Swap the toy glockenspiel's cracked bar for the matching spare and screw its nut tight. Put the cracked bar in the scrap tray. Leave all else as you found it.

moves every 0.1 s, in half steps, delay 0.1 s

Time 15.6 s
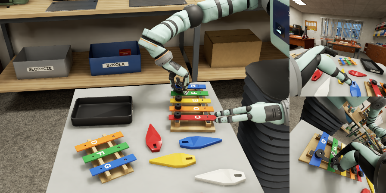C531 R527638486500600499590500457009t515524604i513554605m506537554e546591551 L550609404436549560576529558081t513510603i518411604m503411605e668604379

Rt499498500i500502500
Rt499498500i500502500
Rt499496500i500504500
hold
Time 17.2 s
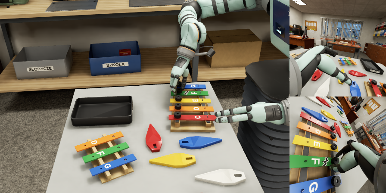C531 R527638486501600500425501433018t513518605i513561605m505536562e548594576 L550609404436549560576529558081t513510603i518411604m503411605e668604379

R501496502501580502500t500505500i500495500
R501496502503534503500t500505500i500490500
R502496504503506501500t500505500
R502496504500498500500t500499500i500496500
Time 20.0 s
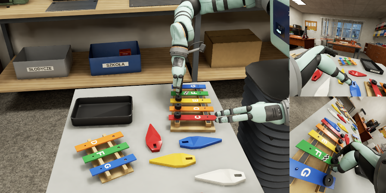C531 R527638486500600501460501408017t514518604i513560605m505536559e548589579 L550609404436548560576529558081t513510603i518411604m503411605e668604379

R499496503498616501500m500500502
R500496500498616501500t500501500i500499500
R498496501501580502500t500505500i500495500
R499496503503532503500
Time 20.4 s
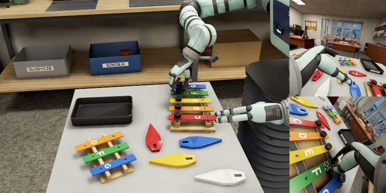C531 R527638486501600498404501471017t513518604i513560605m505536562e546591568 L550609404436549560576529558081t513510603i518411604m503411605e668604379

Rt500504500i500495500
R502496504500498500500t500499500i500495500
R501498502500464500500i500495500
R503500501500418500500t500504499i500497499
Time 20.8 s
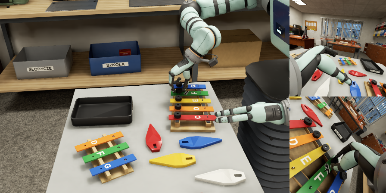C531 R527637486500600499401500485011t513522605i513555605m505536562e546591565 L550609404436549560576529558081t513510603i518411604m503411605e668604379

R503500503500392500500t500509498i501494498m500500498
R503498503500384500500m500500497
R503496501498384501500i501492498
R501496502498386501500m500500497
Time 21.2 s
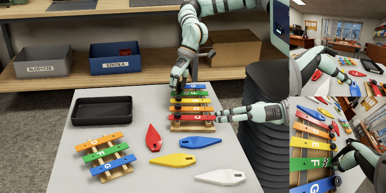C531 R527638486501600501437501423009t513524604i513554605m506536560e548591578 L550609404436549560576529558081t513510603i518411604m503411605e668604379

R501496502498386501500
R500496500497386499500m500500497
R501496502499384498500
R503496501499384498500
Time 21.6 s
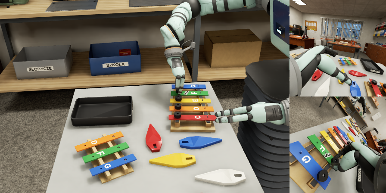C531 R527638486500600501518501402009t514523604i513553605m506537557e547590575 L550609404436549560576529558081t513510603i518411604m503411605e668604379

R503496501497384499500m500500497
R503496501498386501500i501493498m500500498
R503494501500420500500t500503499i501497499m500500499
R503496501500466500500t500499500i500501500m500500502
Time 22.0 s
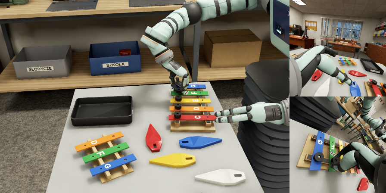C531 R527638486500600499581500441009t514523604i513553605m506537555e545590555 L550609404436549560576529558081t513510603i518411604m503411605e668604379

R503496501i500501500
Rt499498500i500502500
Rt499498500i500502500
Rt500496500i500504500
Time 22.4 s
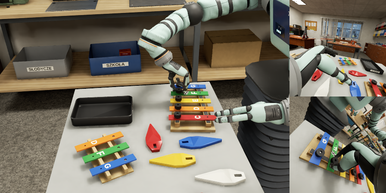C531 R527638486500600499593500463011t515522604i513555605m506536556e545589551 L550609404436549560576529558081t513510603i518411604m503411605e668604379

Rt500496500
R501496502500530500500t499498500i500504500m500500503
R501496502500576500500m500500504
R502496504500606500500m500500504
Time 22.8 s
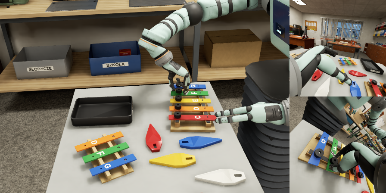C531 R527638485500600500589500455017t514518604i513559605m506536557e545589553 L550609404436548560576529558081t513510603i518411604m503411605e668604379

R500496504500614500500m500500503
R501496502498616501500
R503496501498616501500
R503498501497614499500
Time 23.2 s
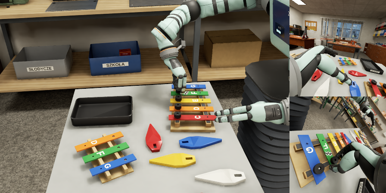C531 R527638486499600501537502407018t513518604i513561605m506536561e547591574 L550609404436549560576529558081t513510603i518411604m503411605e668604379

R503498501497610499500m499500501
R501496502497610499500
R501496502498614501500m500500501
R501496502498616501500
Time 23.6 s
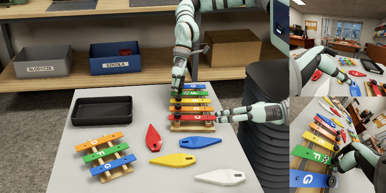C531 R527638486501600501445501417018t513518604i513561605m505536562e547586579 L550609404436549560576529558081t513510603i518411604m503411605e668604379

R499496503499616503500
R498496501501588502500t500505500i500494500
R501496502501542502500t500510500i500490500
Rt500503500i500496499m500500499
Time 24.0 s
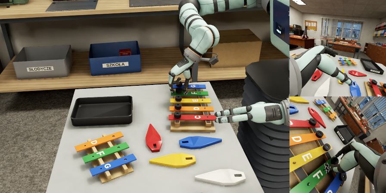C531 R526637486500600499402500481016t513519604i513560606m505536563e545587566 L550609404436549560576529558081t513510603i518411604m503411605e668604379

Rt500499500i500498500m499500500
R501498502502472499500t499501499i500497499
R500500500502426499500t500506499i501492499m500500499
R503500501500396500500t500509498i501490497m500500497
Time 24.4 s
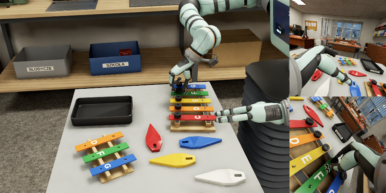C531 R527637486500600500403500477011t513522604i513554605m505536562e545587566 L550609404436549560576529558081t513510603i518411604m503411605e668604379

R503498503498386501500i501492498
R502498504498386501500m500500497
R501496502498388501500m500500497
R501496502498388501500t500506499
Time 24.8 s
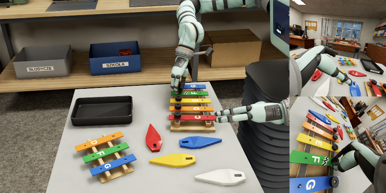C531 R527638486500600501450501413008t513524604i513553605m505536559e547587579 L550609404436549560576529558081t513510603i518411604m503411605e668604379

R499496503498388501500i501491498m500500497
R501498502499386498500
R501498502499384498500
R503496501499384498500t498506498m500500498
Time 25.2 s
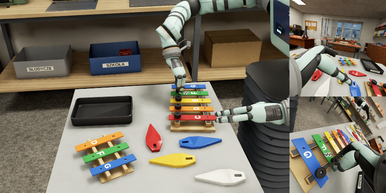C531 R527638486499600501532501405009t515524604i513553606m505537556e546588573 L550609404436549560576529558081t513510603i518411604m503411605e668604379

R503496501500384500500
R503498501500406500500t499504499i501495498m500500499
R503496501500452500500t500501500i500499500m500500501
R501496502500508500500t500499500i500501500
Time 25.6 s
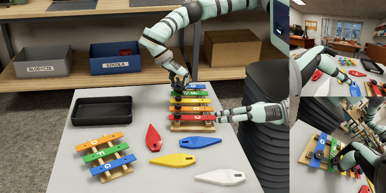C531 R527638486500600500591500458009t515523604i513553606m505537554e545588553 L550609404436549560576529558081t513510603i518411604m503411605e668604379

R501496502500566500500t500499500i500502500
R501496502500602500500t499498500i500502500
R501496502500614500500t500497500i500503500e507502598
R501496502500616500500t499495500i500507500m500500502
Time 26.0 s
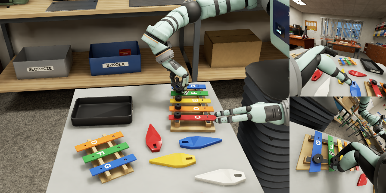C531 R527638486499600500568501427012t515522604i513556606m505537555e545590563 L550609404436549560576529558081t513510603i518411604m503411605e668604379

R503496501498616501500t499497500m500501503
R503496501497612499500t499499500i500503499m500499505
R503496501497608499500t499500500m500500505
R503498501497606499500t499500500i500499500e500496500
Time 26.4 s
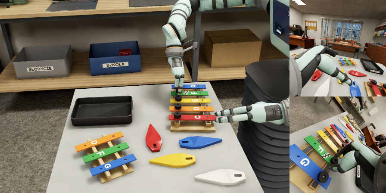C531 R527637486500600501488501401019t514518604i513562605m505537558e547584578 L550609404436548560576529558081t513510603i518411604m503411605e668604379

R501496502498610501500
R499496503498614501500m500500501
R501496502498616501500
R501496502501602502500t500503500i500496500
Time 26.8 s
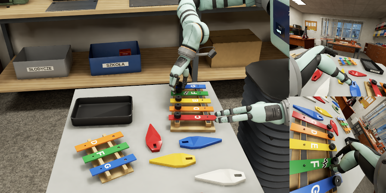C531 R527637486501600500425501433018t513518604i513561605m505537562e546584574 L550609404436549560576529558081t513510603i518411604m503411605e668604379

R498496501502558504500t500509500i500495500
R501498502t500510500i500494500
Rt499501500i500494500
R502498504502484499500t500497500i500494500
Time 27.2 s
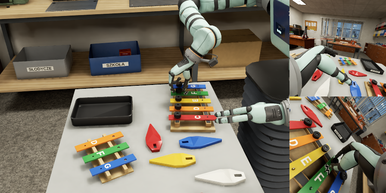C531 R527637485500600499401499485011t513523605i513557606m505536562e544583564 L550609404436548560576529558081t513510603i518411604m503411605e668604379

R501500502502440499500t500503499i500497499
R501500502500402500500t500509498i501494498m500500498
R503498503500388500500t500510498i501493497m500500497
R503496503498386501500i501493498
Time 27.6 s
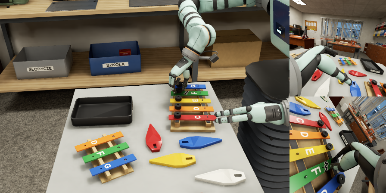C531 R527638486500600500415501447009t513523604i513553605m505536562e546585573 L550609404436549560576529558081t513510603i518411604m503411605e668604379

R503496501498390501500i501492498m500500497
R500496500498392501500
R498496501500390500500m500500497
R500496500499388498500
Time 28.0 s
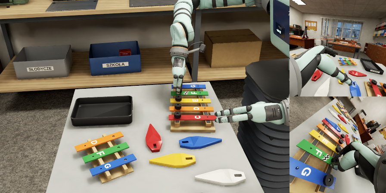C531 R527638486499600501482501402008t513524604i513554605m505537558e547583579 L550609404436549560576529558081t513510603i518411604m503411605e668604379

R502496499497386499500
R503496501497384499500m500500498
R503496501499384498500
R503496501500392500500t499506499i501494499
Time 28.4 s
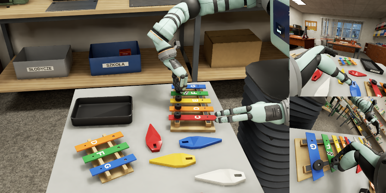C531 R527638486499600500563500422008t514524604i513554605m505537556e545588565 L550609404436549560576529558081t513510603i518411604m503411605e668604379

R503496501500432500500t499502500i500498500m500500501
Rt500499500i500501500
R503496501t500499500
Rt499498500i500502500
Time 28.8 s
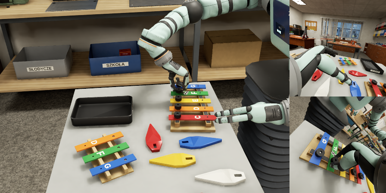C531 R527638486500600500593500463010t515523605i513555606m505536555e545587551 L550609404436549560576529558081t513510603i518411604m503411605e668604379

Rt499498500i500502500
Rt499495500i500505500m500500501
R503496501500506500500m500500504
R503496503500544500500t499498500m500500504
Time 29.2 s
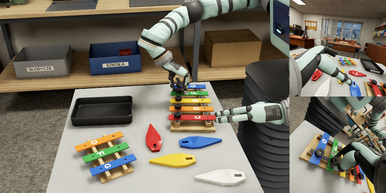C531 R527638486500600500593500463014t514520605i513558606m505537556e545587551 L550609404436549560576529558081t513510603i518411604m503411605e668604379

R502496504500588500500m500500504
R500496504500608500500e504502599
R499496503498614501500m500500502
R501496502498616501500
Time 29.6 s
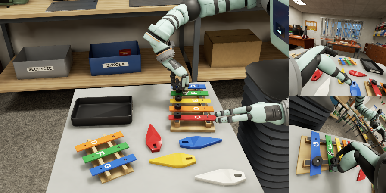C531 R527637486500600501560501420018t513518605i513561606m505536561e545588566 L550609404436549560576529558081t513510603i518411604m503411605e668604379

R503496501497616499500
R503496501496610500500
R503498501497602499500m500500501
R503498501497604499500
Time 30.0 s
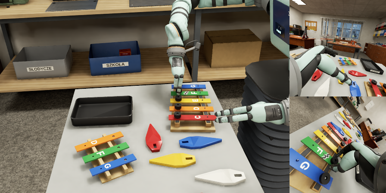C531 R527637486500600501478501402018t513518605i513561606m505536562e546580579 L550609404436548560576529558081t513510603i518411604m503411605e668604379

R501496502498612501500
R499496503498616501500
R500496500501616502500t500502500i500498500
R500496500501586502500t500506500i500493500
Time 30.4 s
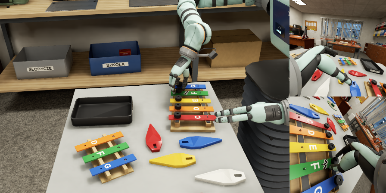C531 R527637486501600499414500450018t513518605i513561606m505536563e545580572 L550609404436549560576529558081t513510603i518411604m503411605e668604379

R501494502t500506500
Rt499506500i500493500
Rt500503499i500497499
R501498502500470500500t500506498i501494498m500500498
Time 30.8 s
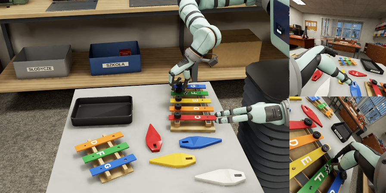C531 R527637486500600499401500485010t513522605i513554606m506536563e544579563 L550609404436549560576529558081t513510603i518411604m503411605e668604379

R501500502502422499500t500508497i501493497m500500497
R502500504500394500500e512506574
R503498503498384501500t500509498i501492498m500500497
R501498502498388501500m500500497
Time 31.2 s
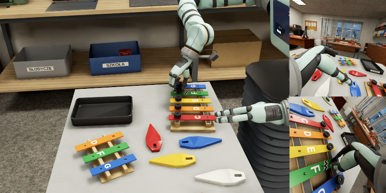C531 R527638486501600500420501441008t514524604i513553605m506536560e545580573 L550609404436549560576529558081t513510603i518411604m503411605e668604379

R501496502498394501500
R501496502498398501500m500500497
R498498501498396501500
R500498500497390499500
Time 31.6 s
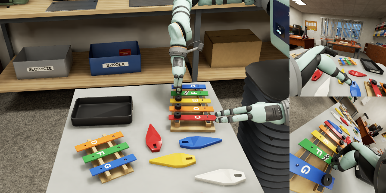C531 R527637486500600501479501402008t514524604i513553605m506536557e546579578 L550609404436549560576529558081t513510603i518411604m503411605e668604379

R501496502497386499500t498508498m500500498
R503498501497384499500
R502498499500384500500
R502496499500398500500t498505499i501495499
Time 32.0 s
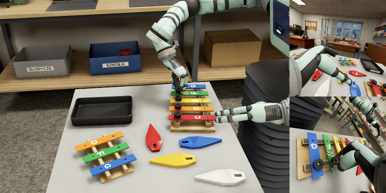C531 R527638486500600500566500425008t515524604i513553605m506537554e545586564 L550609404436549560576529558081t513510603i518411604m503411605e668604379

R503496501500444500500t500501500i500499500
Rt500499500i500501500m500500501
Rt500499500i500502500
Rt500498500i500502500
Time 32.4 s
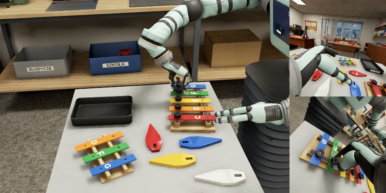C531 R527637486500600500593500463009t515523605i513554606m506536554e545585551 L550609404436549560576529558081t513510603i518411604m503411605e668604379

Rt500498500i500503500
Rt499495500i500505500m500500502
R503498501498510501500t498497500m500500504
R501496502500550500500m500500505
